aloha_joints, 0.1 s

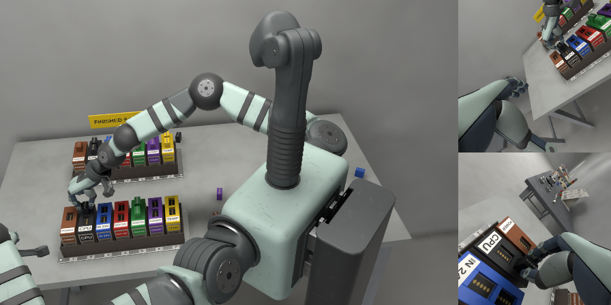R joints 111 -10 51 69 30 -5 -37, 577 123 957, 2 0 -100, 79 61 2, 9, tips 12 27 104, 20 48 106, 6 50 105, -8 36 48. L joints 156 80 42 106 66 -17 -89, 452 379 1074, 1 0 -100, -87 50 -1, 81, tips 13 27 93, 18 -105 93, 4 -106 95, -11 -106 91. Torso joints 754. Base. Camera -253 590 1873, 45 -62 -64, -81 -59 0
[2.723, 1.389, 0.738, 1.851, 1.151, -0.297, -1.557, 1.00, 0.013, 0.027, 0.093, 0.018, -0.105, 0.093, 0.004, -0.106, 0.095, -0.011, -0.106, 0.091, 1.945, -0.169, 0.885, 1.209, 0.522, -0.079, -0.646, 0.11, 0.012, 0.027, 0.104, 0.020, 0.048, 0.106, 0.006, 0.050, 0.105, -0.008, 0.036, 0.048, 0.754, 0.000, 0.000, 0.000]

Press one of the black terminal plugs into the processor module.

[2.713, 1.380, 0.734, 1.839, 1.139, -0.303, -1.559, 1.00, 0.013, 0.027, 0.092, 0.018, -0.106, 0.093, 0.004, -0.106, 0.095, -0.011, -0.106, 0.091, 1.904, -0.185, 0.865, 1.179, 0.506, -0.073, -0.656, 0.00, 0.021, 0.073, 0.072, 0.014, 0.021, 0.092, 0.004, 0.027, 0.091, -0.008, 0.036, 0.047, 0.754, 0.000, 0.000, 0.000]
